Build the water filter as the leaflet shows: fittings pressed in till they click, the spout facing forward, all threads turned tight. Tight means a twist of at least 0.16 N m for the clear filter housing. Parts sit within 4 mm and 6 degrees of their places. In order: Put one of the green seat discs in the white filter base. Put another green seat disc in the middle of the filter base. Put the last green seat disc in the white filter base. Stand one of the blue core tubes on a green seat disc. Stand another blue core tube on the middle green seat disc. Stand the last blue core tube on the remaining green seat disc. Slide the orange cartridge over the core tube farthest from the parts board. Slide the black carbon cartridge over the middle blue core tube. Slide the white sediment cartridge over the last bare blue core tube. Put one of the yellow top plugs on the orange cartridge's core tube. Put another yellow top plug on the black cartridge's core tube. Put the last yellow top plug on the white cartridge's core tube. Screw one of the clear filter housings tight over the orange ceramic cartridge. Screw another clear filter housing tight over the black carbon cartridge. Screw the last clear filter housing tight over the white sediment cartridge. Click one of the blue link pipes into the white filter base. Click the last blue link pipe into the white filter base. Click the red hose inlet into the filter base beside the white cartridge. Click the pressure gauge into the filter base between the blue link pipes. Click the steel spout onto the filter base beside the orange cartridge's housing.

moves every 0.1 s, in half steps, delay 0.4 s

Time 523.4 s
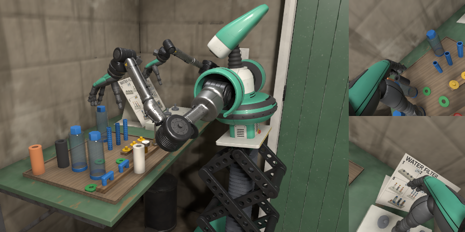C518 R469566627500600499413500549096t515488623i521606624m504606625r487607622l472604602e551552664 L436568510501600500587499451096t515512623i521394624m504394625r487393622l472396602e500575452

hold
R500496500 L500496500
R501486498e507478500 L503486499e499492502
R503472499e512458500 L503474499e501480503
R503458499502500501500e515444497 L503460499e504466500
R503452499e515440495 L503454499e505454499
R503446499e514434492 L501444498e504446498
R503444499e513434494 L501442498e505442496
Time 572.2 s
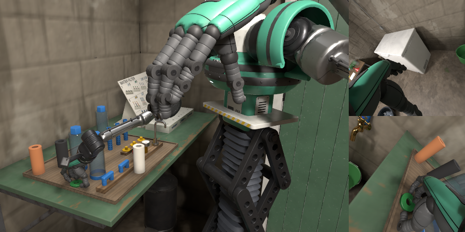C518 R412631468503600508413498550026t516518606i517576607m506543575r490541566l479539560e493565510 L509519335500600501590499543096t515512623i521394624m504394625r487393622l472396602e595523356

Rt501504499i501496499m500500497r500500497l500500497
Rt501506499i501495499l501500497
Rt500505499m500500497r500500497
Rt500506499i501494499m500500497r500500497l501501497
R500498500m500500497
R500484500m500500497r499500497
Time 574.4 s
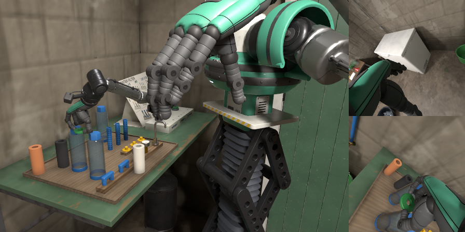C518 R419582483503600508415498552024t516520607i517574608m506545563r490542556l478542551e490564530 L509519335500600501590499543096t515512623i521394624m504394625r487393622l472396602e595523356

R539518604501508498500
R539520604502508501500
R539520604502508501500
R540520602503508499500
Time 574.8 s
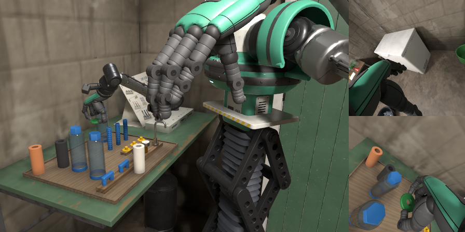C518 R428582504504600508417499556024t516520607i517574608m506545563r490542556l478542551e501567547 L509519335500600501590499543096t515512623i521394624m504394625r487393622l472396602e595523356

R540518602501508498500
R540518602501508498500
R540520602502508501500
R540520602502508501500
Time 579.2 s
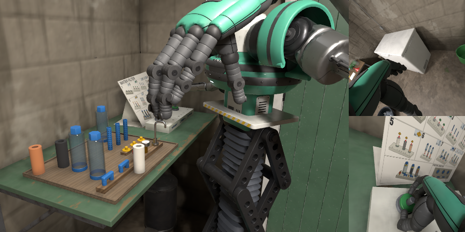C518 R474618630486599494440497580024t517520607i517573608m506545562r490542556l478542551e565553566 L509519335500600501590499543096t515512623i521394624m504394625r487393622l472396602e595523356

R498502499t499498500i500502500r500499500
R498490499t498498500i500502500
R498476499t499498500i500503500
R500470500t499495503i499505503m500499501r500500501l500499501
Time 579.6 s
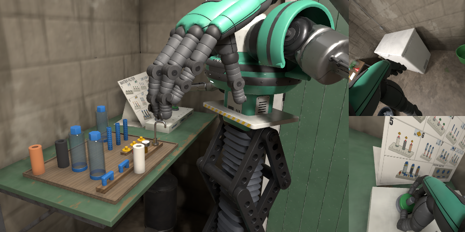C518 R474618630486599494440497580025t517519607i517574608m506545562r490543556l478542551e565553566 L509519335500600501590499543096t515512623i521394624m504394625r487393622l472396602e595523356

R501474498i499505503m500499505r500498503l500499503
R500484500m500498507r500499506
Ri499501501m500498508r500499504l501499506
Rm500500506r500500503l501500504
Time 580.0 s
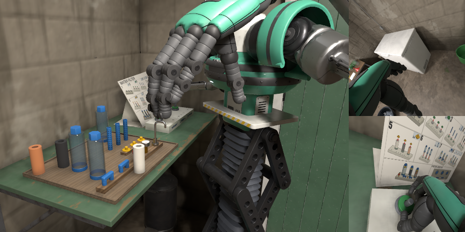C518 R474615630487599494440497580030t516516607i517577608m506545563r490542556l478541551e566552566 L509519335500600501590499543096t515512623i521394624m504394625r487393622l472396602e595523356

Rm500501504r500500502l500500502
Rm500501503r500500502l500500502
Rt500498503i500503504m500500505r500500502
Rt501492510i502511511m499503522r500500502
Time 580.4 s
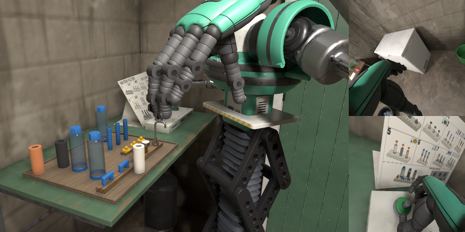C518 R474613630487599494440497580033t515513610i515580611m506543571r490540561l479540556e566552566 L509519335500600501590499543096t515512623i521394624m504394625r487393622l472396602e595523356

Rt501483514i504520513m499524543r500500502l500500501
Rt501479510i506519509m500549545r500500502
Rt499483504i506509503m501558529
Rt499492500i505505500m501539512l501499501
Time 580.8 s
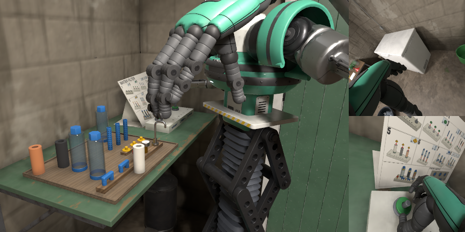C518 R474613630487599494440497580039t515510614i515585616m506543580r490540564l478540558e566552566 L509519335500600501590499543096t515512623i521394624m504394625r487393622l472396602e595523356

Rt499497499m501521500
hold
hold
R494482487t500502501i500494501m500496500
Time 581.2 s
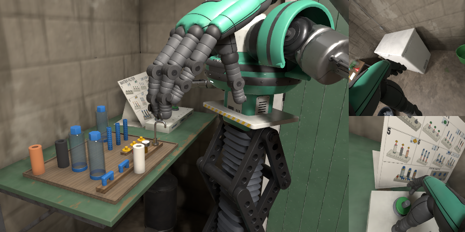C518 R474613630487599494440497580096t515489623i522603625m506599626r490540566l478540559e566552566 L509519335500600501590499543096t515512623i521394624m504394625r487393622l472396602e595523356

R483466474501498498500t500508501i500488501m500489500
R467456453502494497500t500513501i500486500m500487500
R455454434502494497500t500513501i500488500m500488500
R447458420502494497500i500488500m500488500
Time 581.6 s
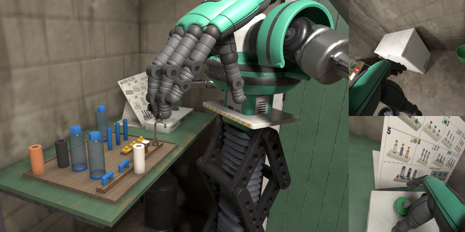C518 R474612629487599494440497580096t515488623i524604625m506605625r490540566l479539560e567552566 L509519335500600501590499543096t515512623i521394624m504394625r487393622l472396602e595523356

R444466414502492497500t500504499i500487500m500488500e483512502
R441472410503492495500t500502498i500488500m500488500e475512506
R441472410501492494500t500507499i500489500m500488500
R440472409501492494500t500510500i500495500m500493500
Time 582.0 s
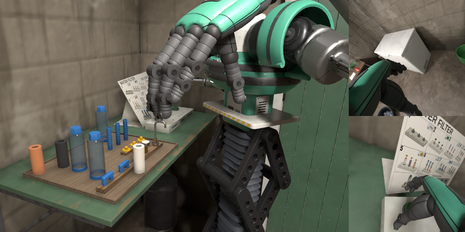C518 R466603616489599495437497577070t515503626i523587625m506589625r490540566l479539560e566553565 L509519335500600501590499543096t515512623i521394624m504394625r487393622l472396602e595523356

R440472409503492495500t500511500i500496500m500495500
R440474409503492495500t500512500m500497500
R441476410502492497500t500501500m500498500e442514512
R447488416502492497500t500504499i500496499m500495499r500500498l500500499e442512512
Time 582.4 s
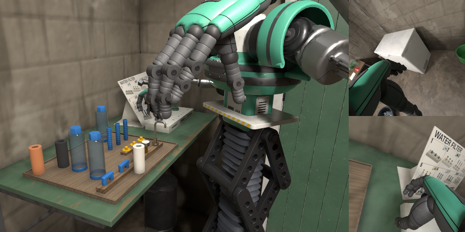C518 R455597597493600497433498574050t515509624i523573625m506575625r490540566l479539560e560556566 L509518335500600501590499543096t515512623i521394624m504394625r487393622l472396602e595523356

R453500426502492497500t500503500i501500500m500499500r499500500l499500500e446512505
R465512445t500504500i500499500l500501500e459512499
R476514465501496498500t500507499i500498500m500498500r500500499l500500499
R490512482t500501500i500501500m500501500r500500501l501500500
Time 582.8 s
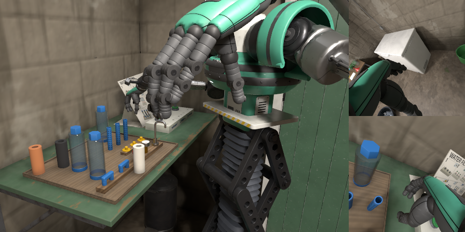C518 R443592579496600499429498570040t515517624i523571625m506572625r490540566l479539559e548560568 L509519335500600501590499543096t515512623i521394624m504394625r487393622l472396602e595523356

Rt500501500
Rr500500501
hold
R502502501
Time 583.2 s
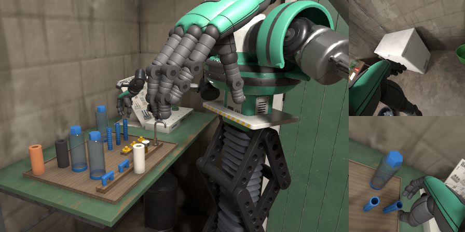C518 R438595571498600501427498568031t515523624i524569625m506570625r490540565l479539559e542562568 L509519335500600501590499543096t515512623i521394624m504394625r487393622l472396602e595523356

R502512501
R502524501498500499500
R500532500
R500532500t500503500i500498500m500498500
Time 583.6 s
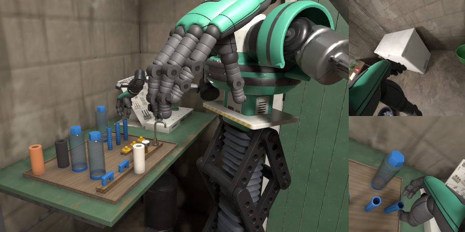C518 R438595571498600500427498568035t515522624i524572625m506572625r490540566l479539559e542562568 L509519335500600501590499543096t515512623i521394624m504394625r487393622l472396602e595523356

R500528500t500505500i500496500m500496500
R500518500
R500510500t500504500i500496500m500496500
Rt500504500i500496500m500496500
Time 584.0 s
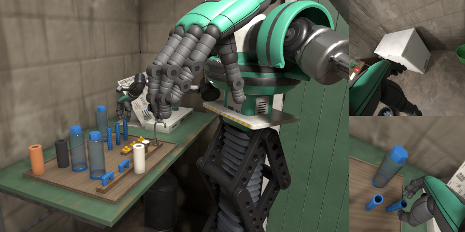C518 R438601571499600499427499568034t515523624i524571625m506571625r490540566l479539559e543562567 L509519335500600501590499543096t515512623i521394624m504394625r487393622l472396602e595523356

Ri500496500m500496500
R500498500t500503500i500496500m500496500
Rt499503500i500496500m500496500
Rt499503500i500496500m500496500
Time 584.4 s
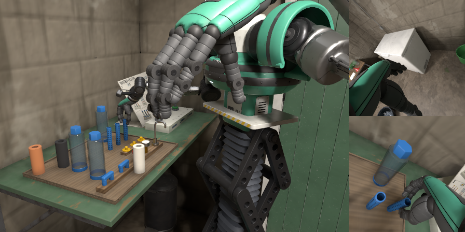C518 R438604571498600499427499568023t515528624i524566625m506566625r490540566l479539559e543563566 L509519335500600501590499543096t515512623i521394624m504394625r487393622l472396602e595523356

Rt500499500i500495500m500496500
Rt500502500i499499500m500499500
Rt501508498i499498499m500498499r500500499l500500499
Rt502515496i499497499m500497498r500500497l500500497
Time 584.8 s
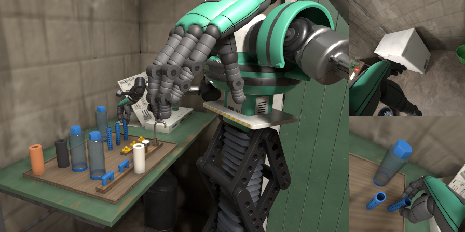C518 R438604571498600499427499568016t515530624i524562625m506562625r490540566l479539559e543563566 L509519335500600501590499543096t515512623i521394624m504394625r487393622l472396602e595523356

R500498500t502516495i499495498m500495497
R500488500i499493498m499493497r500500497
R500476500t501513496i499492497r500500497l501501498
R500464500l501501498
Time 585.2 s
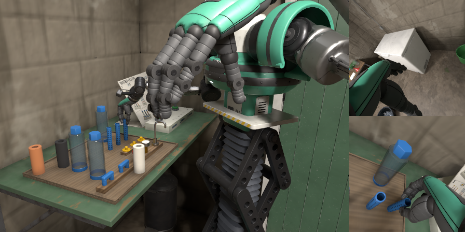C518 R438604571498600499427499568015t515532624i524561625m506561625r490540565l479539558e543563566 L509519335500600501590499543096t515512623i521394624m504394625r487393622l472396602e595523356

R501456505r500500497l501501498
R510452522500504500500r500500497l500500498
R523452544500506500500e517484515
R538460569500510500500r500501497l500500498e531480514
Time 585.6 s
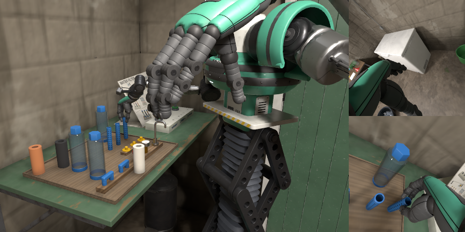C518 R438599571498600500427499568013t515533624i524561625m506561625r490540561l479540555e543562567 L509519335500600501590499543096t515512623i521394624m504394625r487393622l472396602e595523356

R547468586500512500500
R552480593500512500500
R551486595500512500500r499501499l500501499
R551488595501512498500
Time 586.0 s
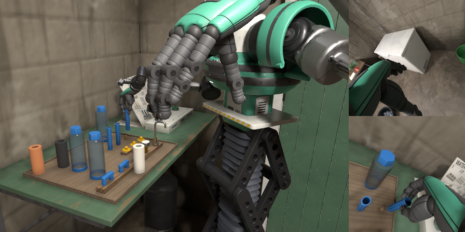C518 R443590579498600500429499571013t515533624i524561625m506561625r490540558l479540553e546560569 L509519335500600501590499543096t515512623i521394624m504394625r487393622l472396602e595523356

R551488595501512498500
R552488593500514500500t501513496r500502499l500501499
R551488595502514501500e524482507
R551486595502512501500
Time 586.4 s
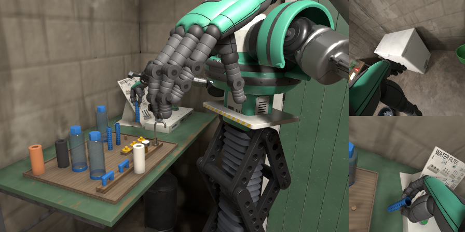C518 R453586598498600499436499576013t515533624i524561625m506561625r490541557l478541552e554557569 L509519335500600501590499543096t515512623i521394624m504394625r487393622l472396602e595523356

R551484595501512498500
R552484593501514498500
R551484595502514501500
R551488595502512501500
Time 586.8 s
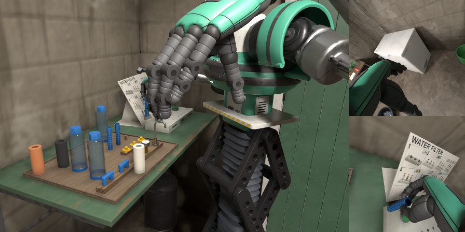C518 R462584616498600500442499581013t515533624i524561625m506561625r490543556l478542551e558554570 L509519335500600501590499543096t515512623i521394624m504394625r487393622l472396602e595523356

R552490593500512500500
R552492593501512498500
R551492595503512499500
R551492595502514501500
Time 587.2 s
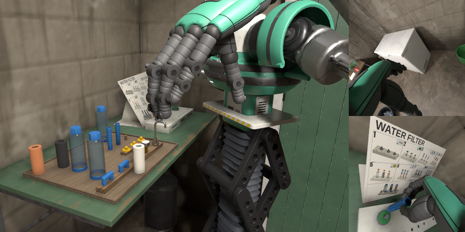C518 R473581638498600500450499587013t515533624i524561625m505561625r490543556l478542551e559550573 L509519335500600501590499543096t515512623i521394624m504394625r487393622l472396602e595523356

R551490595502514501500
R551492595501512498500
R550494592501512498500e462484526
R545504585503512499500
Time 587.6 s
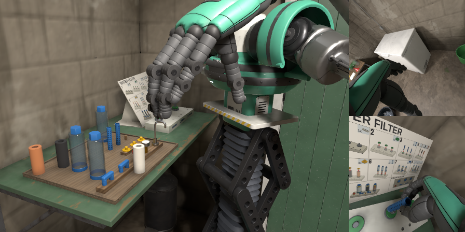C518 R484579658498600500458499591013t515533624i524561625m505561625r490543556l478542551e557546578 L509519335500600501590499543096t515512623i521394624m504394625r487393622l472396602e595523356

R539516572503510499500
R530522552503508499500
R517522533
R507514516
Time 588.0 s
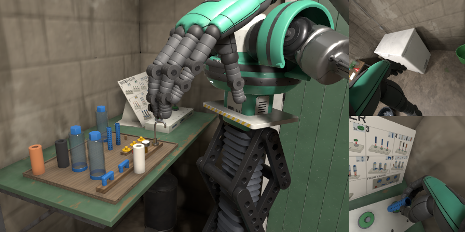C518 R493578675498600500465500594013t515533624i524561625m505561625r490543556l478542551e552543582 L509519335500600501590499543096t515512623i521394624m504394625r487393622l472396602e595523356

R502504504
hold
hold
R500508500
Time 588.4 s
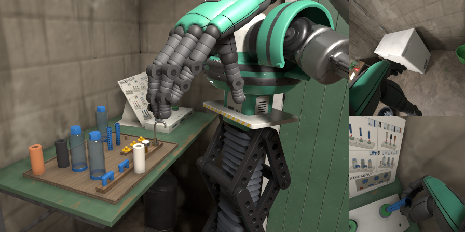C518 R498582686498600500470499595013t515533624i524561625m505561625r490543556l478542551e546539586 L509519335500600501590499543096t515512623i521394624m504394625r487393622l472396602e595523356

R501516498502502501500
R501520498
R501518498
R500522500
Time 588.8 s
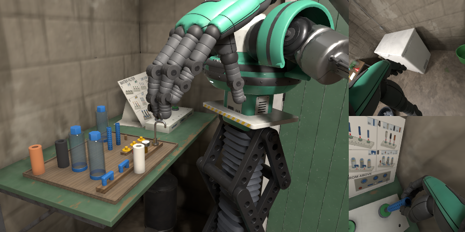C518 R498582686498600501470498595013t515533624i524561625m505561625r490543556l478542551e546540586 L509519335500600501590499543096t515512623i521394624m504394625r487393622l472396602e595523356

R500524500
R500522500
R500518500
R500512500
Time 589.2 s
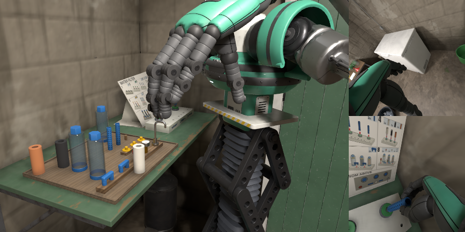C518 R498587686497600502471498596013t515533624i524561625m505561625r490543556l478542551e546541585 L509519335500600501590499543096t515512623i521394624m504394625r487393622l472396602e595523356

hold
hold
hold
Rt500510497i499494498m501495498
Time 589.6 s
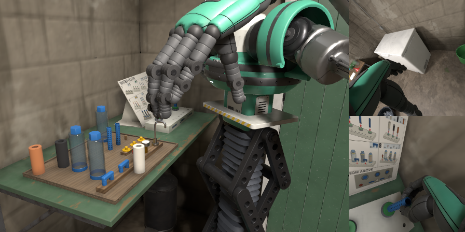C518 R498590686497600502471497596013t515533624i524561625m505561625r490543556l478542551e545542585 L509519335500600501590499543096t515512623i521394624m504394625r487393622l472396602e595523356

R499500502t500503499i499498499m500498499
Rt500499500i500501500m500501500
Rt500499500i500502500
R500490500t500499500i500502500m500502500
R500480500t500498500i500503500m500503500
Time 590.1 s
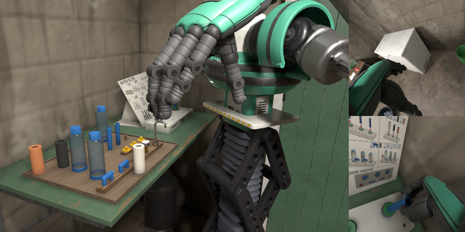C518 R498590686497600502471497596013t514532624i524561625m506561625r490543556l478542551e545542585 L509519335500600501590499543096t515512623i521394624m504394625r487393622l472396602e595523356

R500466500t501495500i500505500m500505500r500499501l500499501
R499458497t501497500i500503500m500503500r500499502
R488456477500496500500t501493500i500507500m500507500r500498506l501498505
R474460453500492500500t500495500r500499504l501499504
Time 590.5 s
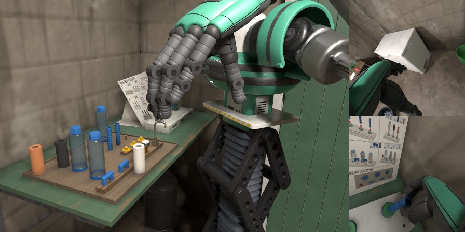C518 R498589686497600502471497596018t514530624i524563625m506563625r490543556l478542551e545542585 L509519335500600501590499543096t515512623i521394624m504394625r487393622l472396602e595523356

R461472428500488500500l501499506
R452486412500486500500r500500502
R447500401500484500500l500499504
R446506399498484499500r500500502l500500502
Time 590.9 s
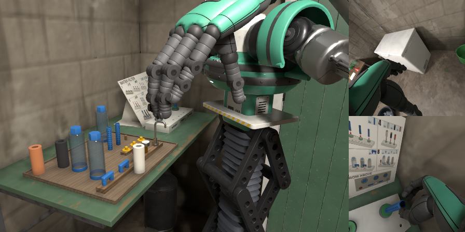C518 R496581683497600502469497595029t515525624i524569625m506569625r490541560l478540554e549542584 L509518335500600501590499543096t515512623i521394624m504394625r487393622l472396602e595523356

R446510399497484501500r500500502l500500501
R447510401497484501500r500500502e519520472
R447510401497484501500r500500502
R445508400497484501500
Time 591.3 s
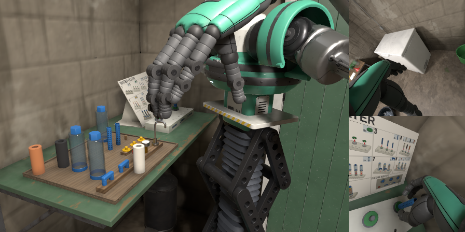C518 R489579667498600503461496592035t515522624i524572625m506572625r490541562l479539558e554547578 L509519335500600501590499543096t515512623i521394624m504394625r487393622l472396602e595523356

R446508399497484501500r500499501
R446508399498484499500r500499501
R445510400498484499500
R447510401497484501500e495512488
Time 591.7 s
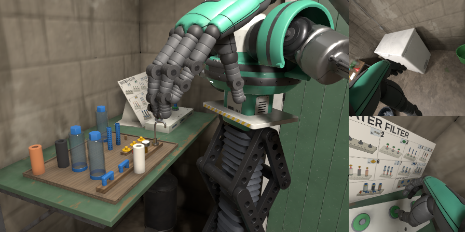C518 R477581643497600502450497587035t515522624i524572625m506572625r490541565l478539559e558553570 L509518335500600501590499543096t515512623i521394624m504394625r487393622l472396602e595523356

R448508402497484501500e493510491
R447508401498484499500e488512493
R445508400500484500500e481514493
R447508401500484500500e477514496
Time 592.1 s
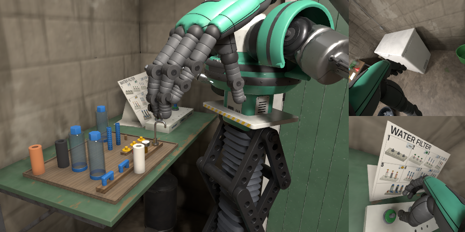C518 R467582625498600502442497581035t515522624i524572625m506572625r490540566l478539559e558556567 L509519335500600501590499543096t515512623i521394624m504394625r487393622l472396602e595523356

R448508402498484499500e474514496
R447508401497484501500e468514500
R447508401497484501500e463512499
R448508402500484500500e459514499
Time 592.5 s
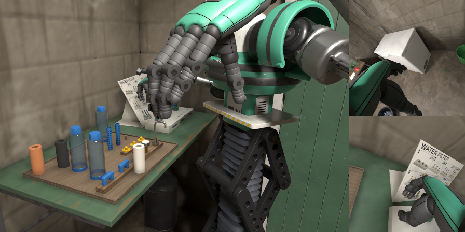C518 R456585602498600501432497573035t515522624i524572625m506572625r490540566l478539559e555560565 L509519335500600501590499543096t515512623i521394624m504394625r487393622l472396602e595523356

R448508402500484500500e453512498
R447512404500484500500e451514497
R452522412498486499500e453512493
R460530426497488501500e462512489
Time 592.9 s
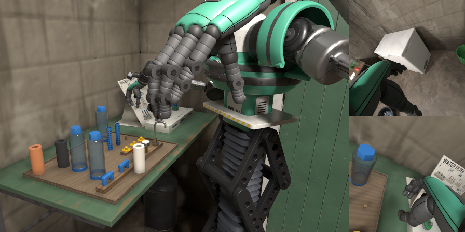C518 R445587581498600500424498565035t515522624i524572625m506572625r490540566l478539559e547562565 L509519335500600501590499543096t515512623i521394624m504394625r487393622l472396602e595523356

R471532446497492501500e477510489
R484528468
R495516485500498500500
hold
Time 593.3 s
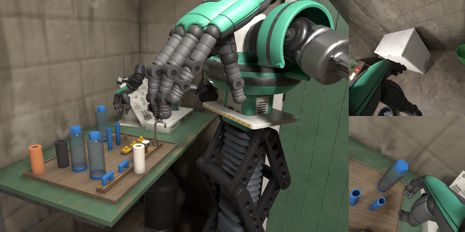C518 R435590562499600500418499557035t515522624i524572625m506572625r490540566l478539559e537565564 L509519335500600501590499543096t515512623i521394624m504394625r487393622l472396602e595523356

R500500500
hold
R500502500
R500512500
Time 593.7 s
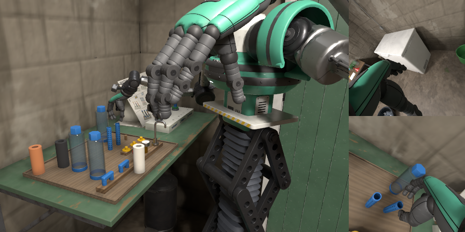C518 R432595556499600500416499555035t515522624i524572625m506572625r490540566l478539559e536566562 L509519335500600501590499543096t515512623i521394624m504394625r487393622l472396602e595523356

R500524500
R500532500
R500532500t500502500i500499500m501498500
R500526500t500504500i500496500m501496500
R500518500t500504500
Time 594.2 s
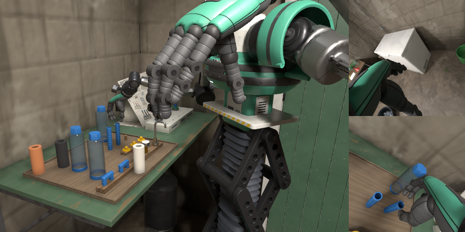C518 R432596556498600500416499555035t515522624i524572625m506572625r490540566l478539559e536566562 L509519335500600501590499543096t515512623i521394624m504394625r487393622l472396602e595523356

R500510500t500504500i500497500m500496500
Rt500504500i500497500m500496500
R500500500i500497500m500496500
Rt500503500i500496500m500496500
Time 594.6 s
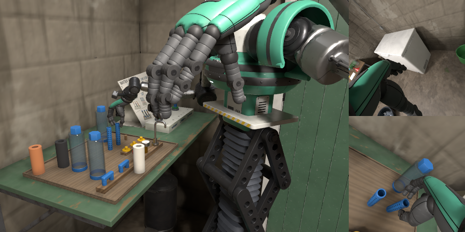C518 R432603556498600500416499555030t515525624i524569625m507569625r490540566l478539559e537567561 L509519335500600501590499543096t515512623i521394624m504394625r487393622l472396602e595523356

Rt500504500i500496500m500496500
Ri500496500m500496500
Rt500504500i500496500m500496500
Rt500499500i500496500m500501500
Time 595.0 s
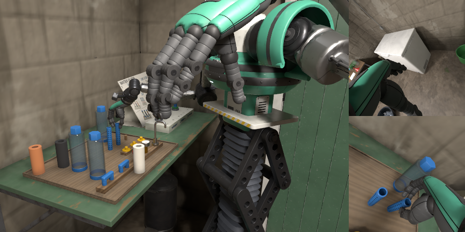C518 R432604556498600500416499555022t515528624i524566625m507565625r490540566l478539559e537567561 L509519335500600501590499543096t515512623i521394624m504394625r487393622l472396602e595523356

Rt500501500i499500500m500499500
Rt500507498i499499499m499497499
R500498500t501513497i499497499m499494498r500500497l501500497
R500488500t501510497m500496498
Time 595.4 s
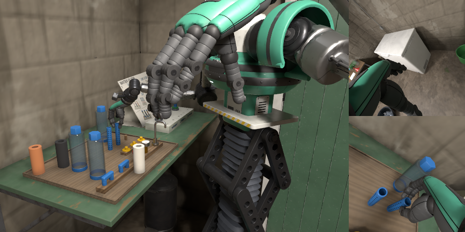C518 R432604556498600500416499555016t515531625i524562625m507561625r490540566l478539559e537567561 L509519335500600501590499543096t515512623i521394624m504394625r487393622l472396602e595523356

R500476500t501509497m500495498r500500497
R500464500i499495499r500500497l501500498
R502456504498500499500i499495498r500500497l501500498
R512450523498502499500t500509497l500500498
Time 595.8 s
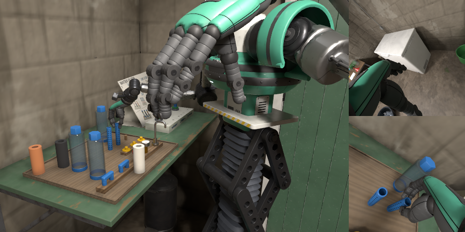C518 R432603556498600500416499555014t515532624i524562625m506561625r490540564l479539558e537567561 L509519335500600501590499543096t515512623i521394624m504394625r487393622l472396602e595523356

R526448550500506500500r500500497l500500498e520486521
R542456575500512500500e537482520
R551468590500514500500r500501497l500501498e547482514
R555478600500514500500t500511497i499495499m500494498l500501498
